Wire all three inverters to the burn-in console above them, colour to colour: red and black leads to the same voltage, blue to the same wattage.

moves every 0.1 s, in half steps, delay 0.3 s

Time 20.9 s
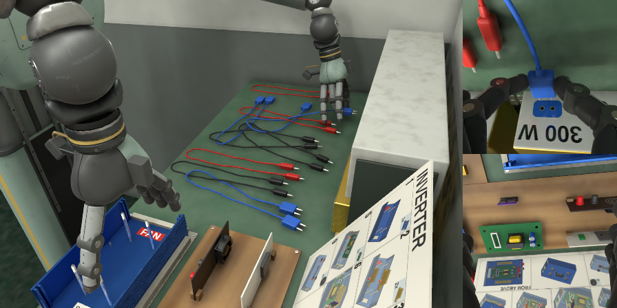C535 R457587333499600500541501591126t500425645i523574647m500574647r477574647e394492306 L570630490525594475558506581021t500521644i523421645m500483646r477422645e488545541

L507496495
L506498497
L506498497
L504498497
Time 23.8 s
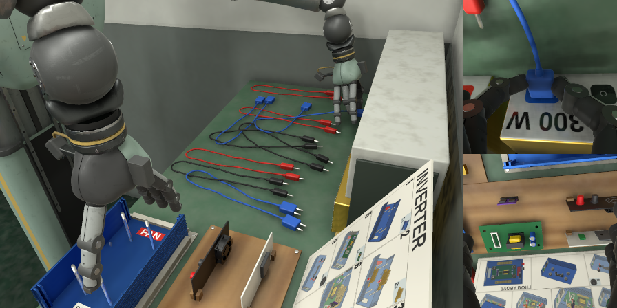C535 R458587333499600500541501591126t500425645i523574647m500574647r477574647e394492306 L578630487525594475558506581019t500519643i523421645m500483646r477422645e492546533

hold
Lt500499499m500499499
Lt500500499m500498500
Lt500502499m500496500
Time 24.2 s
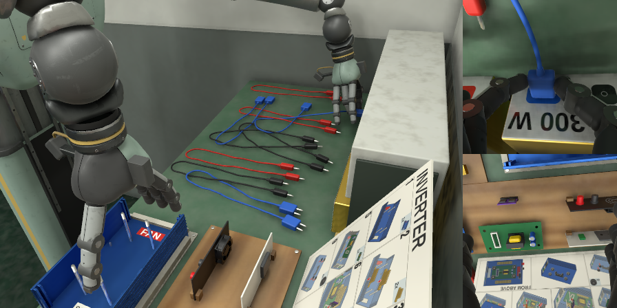C535 R458587333499600500541501591126t500425645i523574647m500574647r477574647e394492306 L577630487525593475558506581024t500523644i523421645m500481646r477422645e492546534

Lm500497500
Lt500502500
L496496501t500501500
L490480503
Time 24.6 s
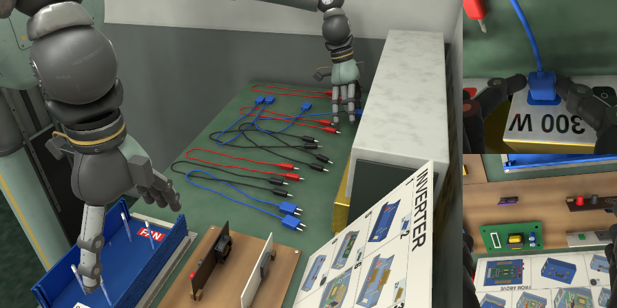C535 R458587333499600500541500591126t500425645i523574647m500574647r477574647e394492306 L577630487525594475559506581028t500524643i523421645m500479646r477422645e492546534

L481460507i500497499m500499500r500497499
L471458512500494500500t500501501i500489494m500497500r500489494
L466470519500486500500i500484490r500483490
L470484516500476500500i500485490r500484489
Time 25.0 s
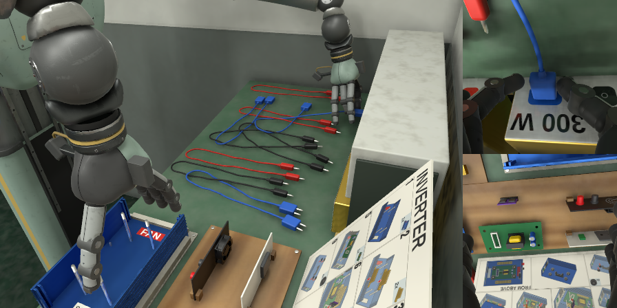C535 R458587333499600500541500591126t500425645i523574647m500574647r477574647e394492306 L576628488525594475558506581030t500525643i523421645m500477646r477422645e491545537

L477492511498468500500t500501501i500488492r500488492
L481496509498464500500t500501501i500491493r500491493
L481498509500464500500r500494495
L479498511500464500500i500497497
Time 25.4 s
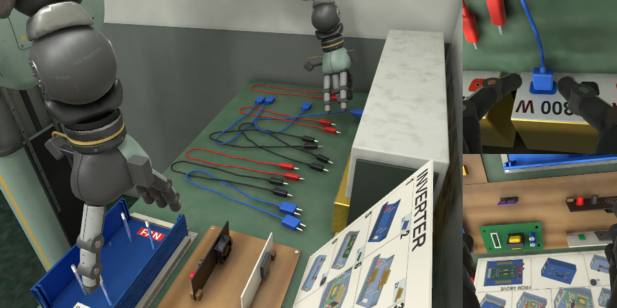C535 R457587333499600500541500591126t500425645i523574647m500574647r477574647e394492306 L570622491528594478547506588034t500526644i523405636m500475646r477406636e486543544

L476500514500464500500i500497497r500499499
L476500514500466500500i500497497r500497497
L476500514500466500500i500496496
L476500514500464500500
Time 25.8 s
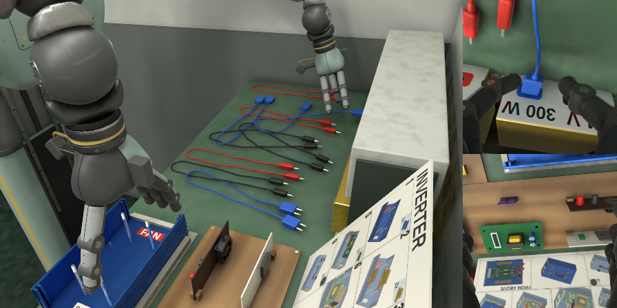C535 R458587333499600500541500591126t500425645i523574647m500574647r477574647e394492306 L566622493533593486522507597035t500527645i523400632m500475646r477400632e483543548

L473502512500464500500i500497498
L475500512500464500500r500497498
L476500514500464500500i500497497
L476500514500464500500
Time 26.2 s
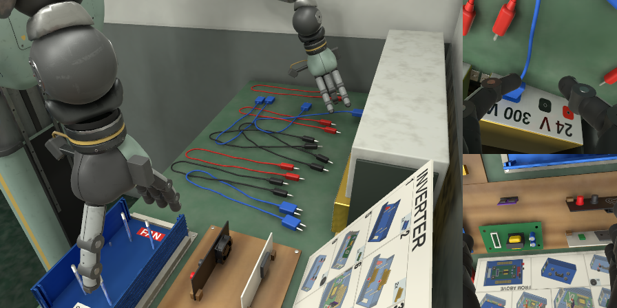C535 R458587333499600500541500591126t500425645i523574647m500574647r477574647e394492306 L561623497535593495495507600035t500527645i523400632m500475646r477400631e481543550

L478500513500466500500i500499499
L476500514500466500500
L476500514500464502500
L476500514500464502500e512496488
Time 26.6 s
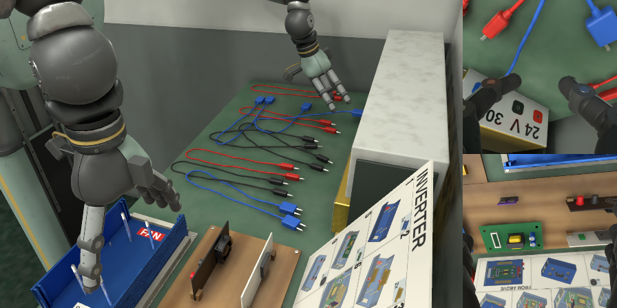C535 R458587333499600500541500591126t500425645i523574647m500574647r477574647e394492306 L556623500535593505469507595035t500527645i523397629m500475646r477398629e481544550

L478500513500466500500e513490490
L476500514500464500500e511490492
L476502514500464500500e512492488
L478500513500466500500e512492488
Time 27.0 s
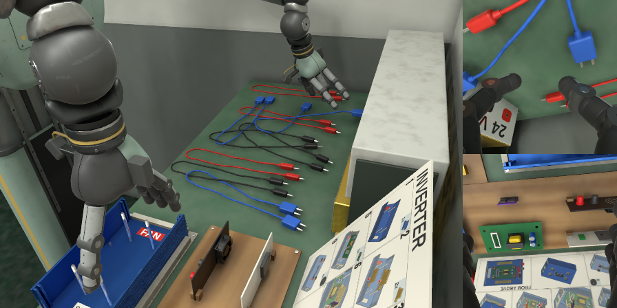C535 R458587333499600500541500591126t500425645i523574647m500574647r477574647e394492306 L551624503532594514445507583035t500527645i523397629m500475646r477398629e482543549

L479500511500470500500e513486490
L483500508500474500500e513482492
L487500508500480500500e513484490
L491500505500490500500e507494493
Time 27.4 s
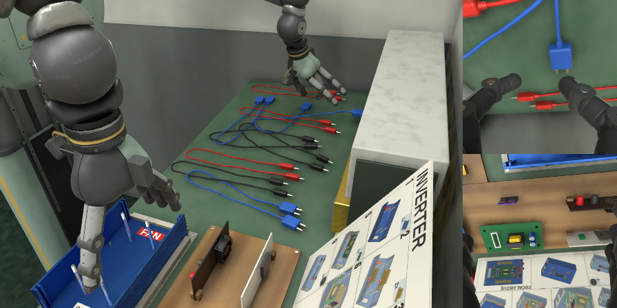C535 R458587333499600500541501591126t500425645i523574647m500574647r477574647e394492306 L547624506528594521425507566035t500527645i523397629m500475646r477397629e484541547

Le505494495
L496498501
L498496498500500500500
hold
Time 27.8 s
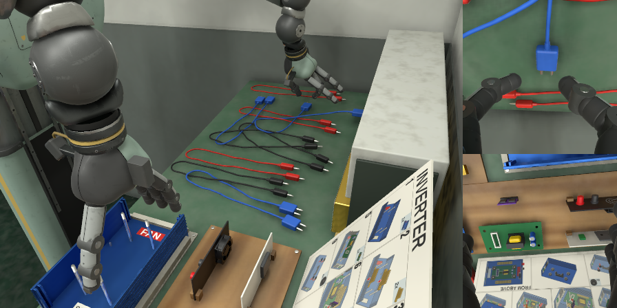C535 R458587333499600500541500591126t500425645i523574647m500574647r477574647e394492306 L545625508525594525418507557035t500527645i523397629m500475646r477397629e485538547

L498500500
L498512502500498500500
L497526507e505504491
L497534505500498500500e505506491
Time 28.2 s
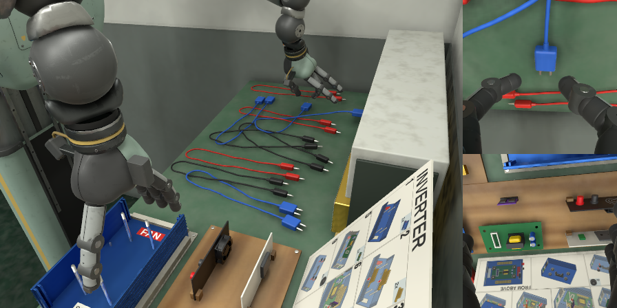C535 R458587333499600500541500591126t500425645i523574647m500574647r477574647e394492306 L545625507525594525418507557035t500527645i523397629m500475646r477397629e486538546

L499536504e505508491
L498532502
L498522500
L496512501
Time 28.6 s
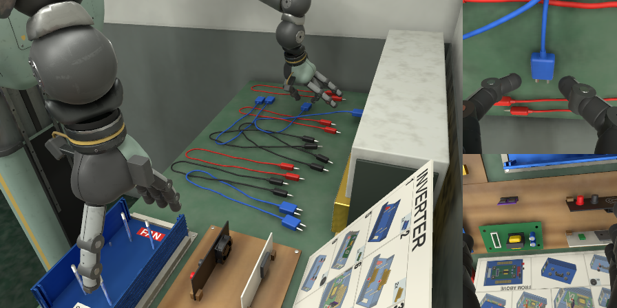C535 R458587333499600500541500591126t500425645i523574647m500574647r477574647e394492306 L545631508524594525417507556035t500527645i523397629m500475646r477397629e486539545

hold
L498500498
hold
hold
